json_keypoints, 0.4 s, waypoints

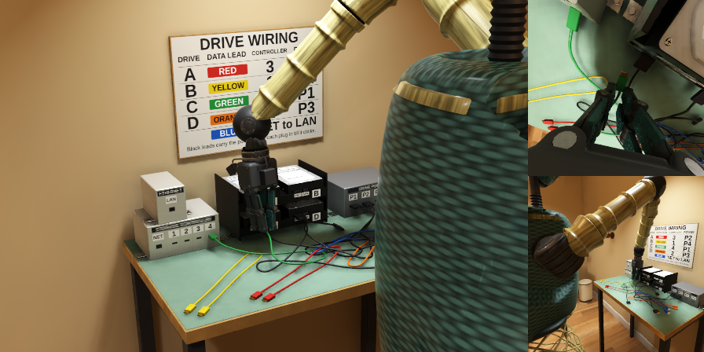R 688 -7 72, -14 -1 -99, 11 -99 -1, 13. Base. Camera -493 692 619, 82 -49 -30, -52 -85 -3
{"arm": {"points": [704.5, -6.2, 191.0, 686.0, 9.2, 72.3, 689.7, -23.7, 72.0]}, "base": [0.0, 0.0, 0.000]}

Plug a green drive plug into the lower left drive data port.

{"arm": {"points": [723.5, -45.8, 182.2, 707.1, -30.2, 63.6, 704.4, -56.9, 63.5]}, "base": [0.0, 0.0, -0.001]}
